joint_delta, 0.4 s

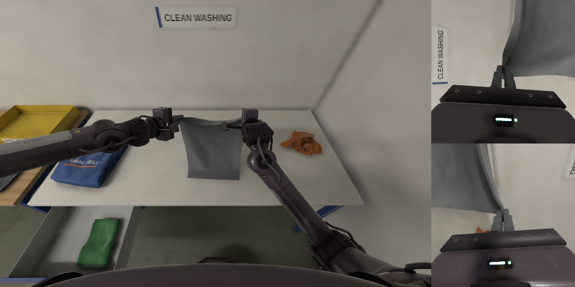R joints 18 16 -34 110 29 -62 -81, 630 -116 1204, 87 0 -49, 49 0 87, 3. L joints 86 61 -107 110 -6 -21 14, 631 142 1205, 79 -42 -44, -49 0 -87, 5. Torso joints 939. Base. Head 0 50. Camera 133 1 1646, 64 0 -77, 0 -100 0

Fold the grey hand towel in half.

R527449550401411532525502 L479434509391493549516502 B500500500
